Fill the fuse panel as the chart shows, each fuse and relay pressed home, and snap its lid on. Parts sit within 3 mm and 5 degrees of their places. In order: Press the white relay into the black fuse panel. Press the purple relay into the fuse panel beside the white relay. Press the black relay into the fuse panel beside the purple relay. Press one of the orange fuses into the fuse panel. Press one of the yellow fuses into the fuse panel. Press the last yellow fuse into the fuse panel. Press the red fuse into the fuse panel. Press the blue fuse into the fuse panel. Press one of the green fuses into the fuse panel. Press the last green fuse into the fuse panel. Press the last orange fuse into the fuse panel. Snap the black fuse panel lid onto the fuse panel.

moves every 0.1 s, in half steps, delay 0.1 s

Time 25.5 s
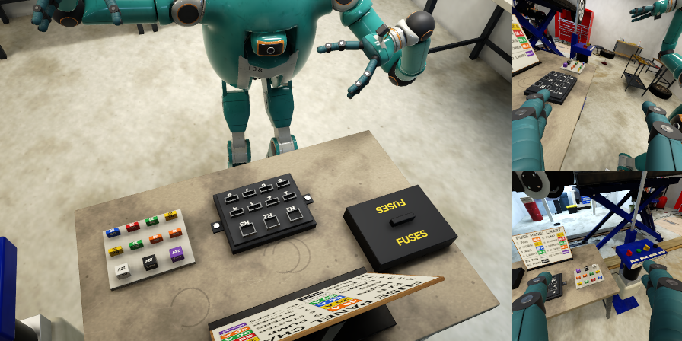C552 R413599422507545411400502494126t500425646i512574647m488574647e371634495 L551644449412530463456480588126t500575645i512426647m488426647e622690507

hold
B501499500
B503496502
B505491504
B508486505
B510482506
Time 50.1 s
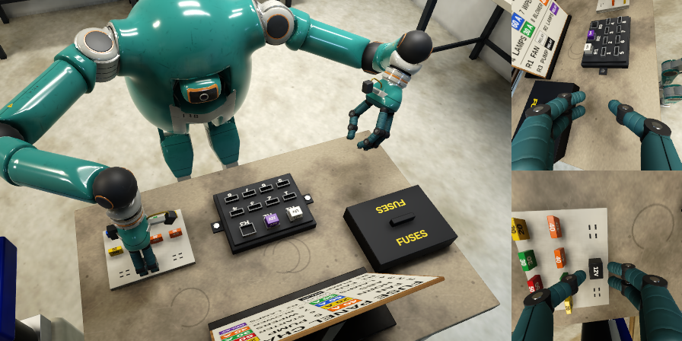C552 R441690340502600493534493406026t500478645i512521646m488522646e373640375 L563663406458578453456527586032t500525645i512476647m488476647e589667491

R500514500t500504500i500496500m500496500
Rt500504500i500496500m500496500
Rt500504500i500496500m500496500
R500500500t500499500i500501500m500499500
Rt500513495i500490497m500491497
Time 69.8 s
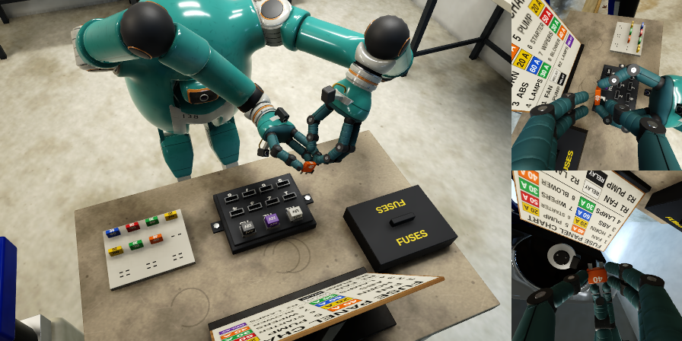C552 R525647372548498412579545542025t500479645i512520646m488522647e452592403 L532636373460584463445511583023t500520646i512481647m488481647e579637446

L495524495498502502500
L493526493
L491520493
L489518493
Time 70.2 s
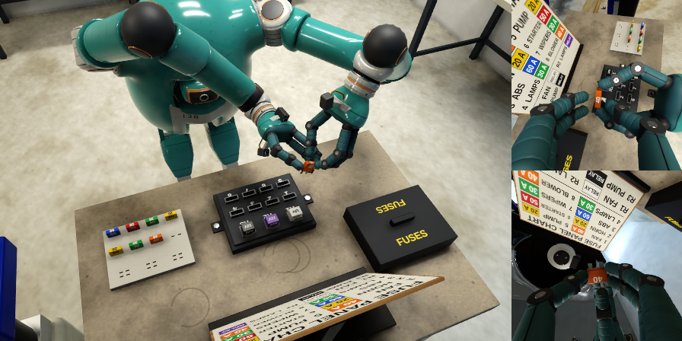C552 R525647372548498412579545542025t500479645i512520646m488522647e452592403 L531641372459583462446511583023t500520646i512481647m488481647e579641446

L489516493
L496510497
hold
L500500500
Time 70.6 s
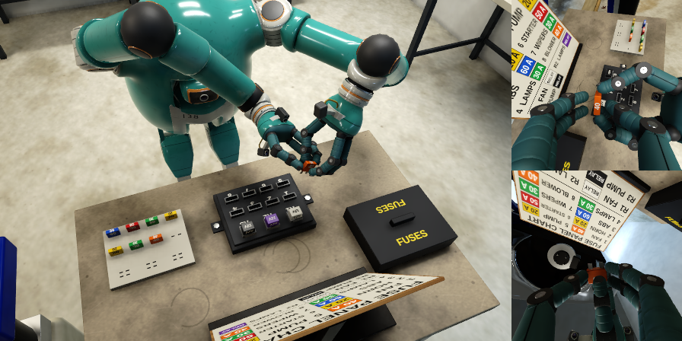C552 R525647372548498412579545542025t500479645i512520646m488522647e452592403 L529644371459583462446511583023t500520646i512481647m488481647e579642446

Lt500495500i500504500m500504500
Li500505500m500505500
Lt500495500i500505500m500505500
Lt500495500i500505500m500505500
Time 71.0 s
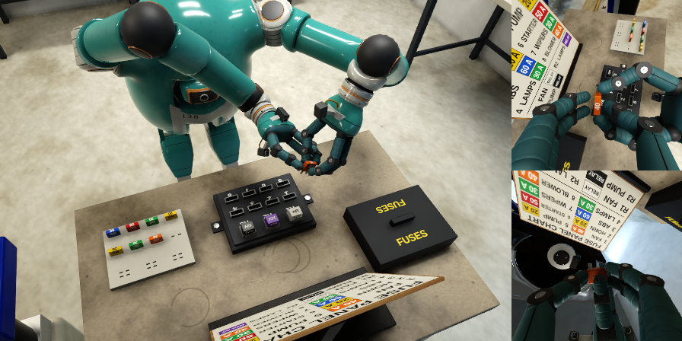C552 R525647372548498412579545542025t500479645i512520646m488522647e452592403 L529644371459583462446511583014t500516646i512485647m488485647e579642446

Lt500495500i500505500m500505500
Lt500495500i500505500m500505500
Lt500500499i500505500m500505500
Li500506500m500506500
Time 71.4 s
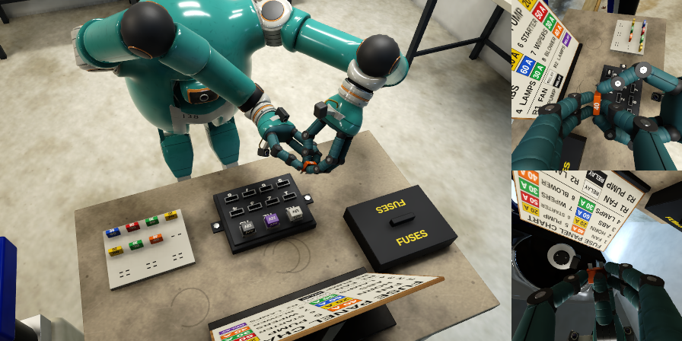C552 R525647372548498412579545542025t500479645i512520646m488522647e452592403 L529644371459583462446511583007t500513646i512489647m488489647e579642446

Lt500491496i500506497m500506497
Lt500476488i500515492m500515492
Lt500464478i500523486m500523486
Lt500463475i500527484m500527484
Rt500507498i500493498m500492498 Lt500465476
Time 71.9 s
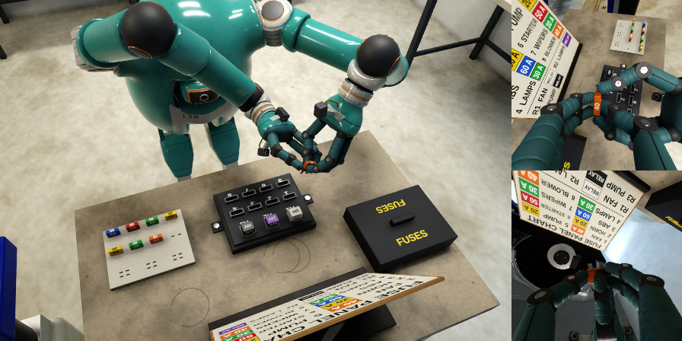C552 R525647372548498412579545542025t500479645i512520646m488522647e452592403 L529644371459583462446511583002t500511645i512491646m488491646e579642446

Lt500466477
hold
Rt500505498i500496498m500495498
hold
Rt500504499i500497499m500496499
Rt500502500i500499500m500498500
Rt500499500i500501500m500501500
Rt500498500i500502500m500502500
Rt500497500i500503500m500503500
Rt500496500i500504500m500504500
Rt500493500i500508501m500506500
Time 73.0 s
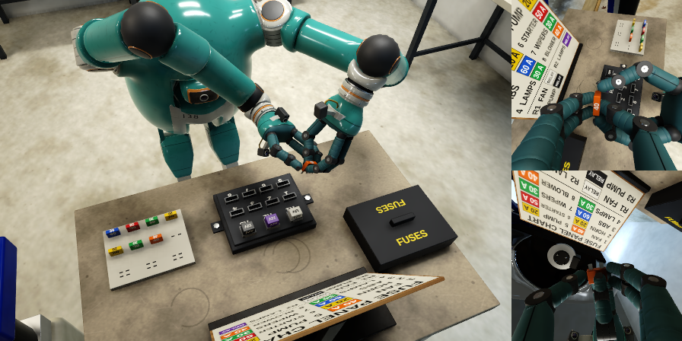C552 R525647372548498412579545542030t500476646i512522646m488525647e452592403 L529644371459583462446511583002t500510645i512491646m488491646e579642446

Rm500504500
hold
hold
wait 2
R498500500
